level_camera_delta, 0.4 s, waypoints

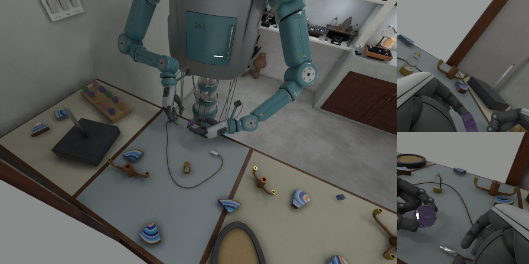R -51 564 539, 45 87 -23, -45 0 -89, 7, tips 18 31 106, 18 63 108, 6 43 74. L 9 539 484, -86 16 48, 49 0 87, 17, tips 15 -25 124, 15 -70 125, 7 -44 65. Base. Camera 1415, 4 77 63, 100 -6 0

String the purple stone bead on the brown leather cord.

R505535475500501500499t500500500i500500500m500500500 L500500500500500500485t500495499i500505499m500500500
